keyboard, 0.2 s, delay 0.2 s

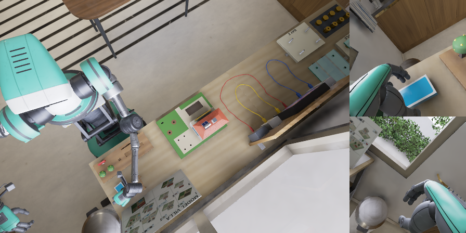R -651 988 -211, 10 98 -16, 56 -19 -80, 32, tips 15 23 124, 23 70 125, 7 71 125, -10 40 66, -22 39 59. L -293 1231 -130, -7 99 8, 75 0 66, 70, tips 15 -4 125, 24 -89 126, 6 -89 126, -10 -40 66, -21 -39 60. Base. Camera 1261, 1 97 26, 100 -1 0

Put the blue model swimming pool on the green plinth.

R> x1 L> x3 thumb 0 -2 0 index 0 1 0 middle 0 3 0
